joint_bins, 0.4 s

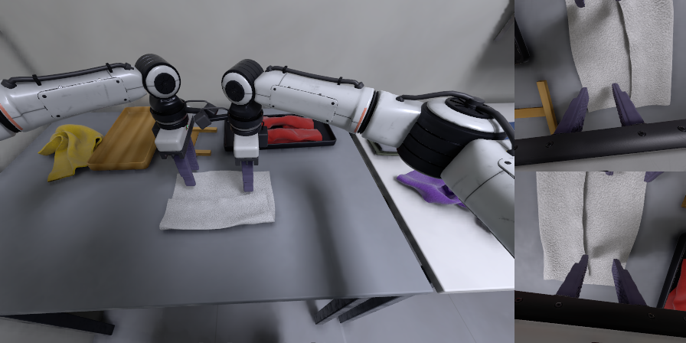R joints 85 4 -86 69 84 -91 -27, 505 23 40, 0 0 -100, 100 4 0, 46. L joints 90 34 -94 85 90 -86 -36, 521 174 44, 0 0 -100, -100 -3 0, 46. Torso joints 279. Base. Head 0 48. Camera 149 0 466, 67 0 -74, 0 -100 0

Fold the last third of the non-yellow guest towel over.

130 124 130 109 128 127 114 91 128 128 128 128 128 128 128 91 128 128 128 128 128 128
